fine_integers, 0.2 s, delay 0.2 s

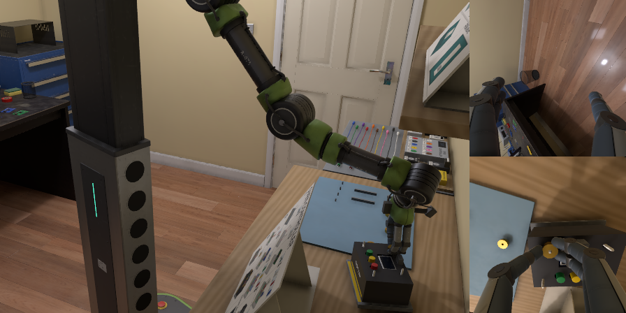R 255 -728 947, 0 0 -100, -76 -65 0, 12, tips 0 -14 144, 12 14 146, -12 16 146. L 217 646 918, 54 41 -74, -62 -40 -67, 126, tips 0 75 145, 12 -74 147, -12 -74 147. Base. Camera -751 -1027 1620, 69 59 -41, 66 -75 3
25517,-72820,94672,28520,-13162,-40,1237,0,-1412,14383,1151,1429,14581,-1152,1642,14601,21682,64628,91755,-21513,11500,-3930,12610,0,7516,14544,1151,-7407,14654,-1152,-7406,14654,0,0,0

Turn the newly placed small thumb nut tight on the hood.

25651,-72941,94681,24474,-19774,-32,0,0,981,13091,1152,-520,13704,-1151,-610,13590,21680,64621,91763,-21526,11500,-3938,12610,0,7519,14542,1151,-7410,14652,-1152,-7410,14652,1,-2,0
